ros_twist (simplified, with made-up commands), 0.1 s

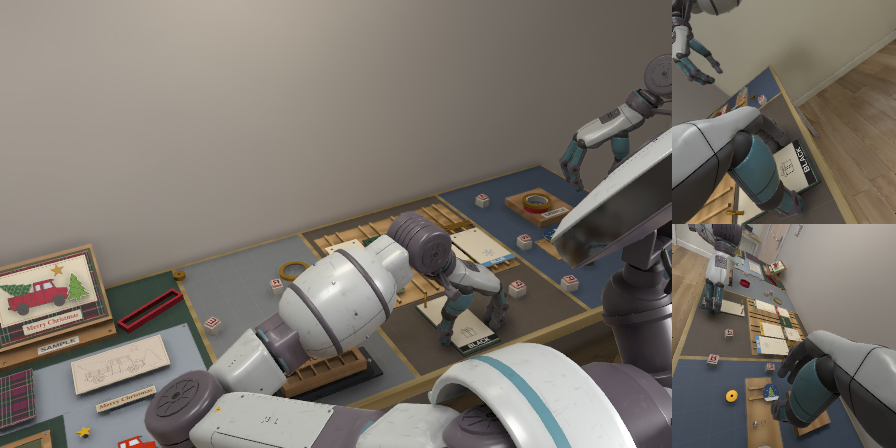R 728 -443 162, 0 0 -100, 51 86 0, 39, tips 22 28 153, 33 88 154, 9 88 154. L 574 -54 18, 7 2 -100, -10 99 1, 85, tips 22 -3 154, 33 -108 155, 9 -110 155. Base. Camera -238 490 819, 81 -29 -51, -37 -93 -5

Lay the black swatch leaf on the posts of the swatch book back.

right_twist: {linear: {x: 0.000, y: 0.000, z: 0.000}, angular: {x: 0.00, y: 0.00, z: 0.00}}
right_gripper: {position: 0.039}
right_thumb: {thumb_x: 0.000, thumb_y: 0.000, thumb_z: 0.000}
right_index: {index_x: 0.000, index_y: 0.000, index_z: 0.000}
right_middle: {middle_x: 0.000, middle_y: 0.000, middle_z: 0.000}
left_twist: {linear: {x: 0.000, y: 0.000, z: 0.000}, angular: {x: 0.00, y: 0.00, z: 0.00}}
left_gripper: {position: 0.089}
left_thumb: {thumb_x: 0.000, thumb_y: -0.014, thumb_z: 0.000}
left_index: {index_x: 0.000, index_y: -0.009, index_z: 0.000}
left_middle: {middle_x: 0.000, middle_y: 0.000, middle_z: 0.000}
cmd_vel: {linear: {x: 0.000, y: 0.000}, angular: {z: 0.00}}
